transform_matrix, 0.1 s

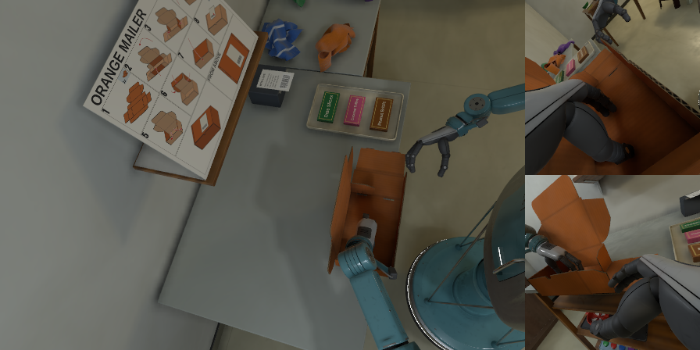R 301 -203 821, -2 90 -43, 100 2 0, 61, tips 15 9 124, 21 84 125, 4 85 125. L 431 35 797, 1 0 -100, -3 100 0, 61, tips 15 -11 125, 21 -85 126, 4 -88 125. Base. Camera 437 335 1906, 28 -35 -89, -94 -28 -18
right matrix: -0.008 1.000 -0.020 0.301 0.427 0.021 0.904 -0.203 0.904 -0.002 -0.427 0.821; gripper: 0.061; thumb: 0.015 0.009 0.124; index: 0.021 0.084 0.125; middle: 0.004 0.085 0.125
left matrix: -1.000 -0.025 0.007 0.431 -0.025 1.000 -0.002 0.035 -0.007 -0.003 -1.000 0.797; gripper: 0.061; thumb: 0.015 -0.011 0.125; index: 0.021 -0.085 0.126; middle: 0.004 -0.088 0.125
base: 0.000 0.000 0.000

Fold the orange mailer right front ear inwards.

right matrix: -0.007 1.000 -0.026 0.293 0.424 0.026 0.905 -0.173 0.906 -0.004 -0.424 0.820; index: 0.021 0.084 0.126; middle: 0.004 0.084 0.125
left matrix: -1.000 -0.025 0.003 0.430 -0.025 1.000 -0.002 0.037 -0.003 -0.002 -1.000 0.790; gripper: 0.068; thumb: 0.015 -0.006 0.125; index: 0.021 -0.088 0.126; middle: 0.004 -0.089 0.125
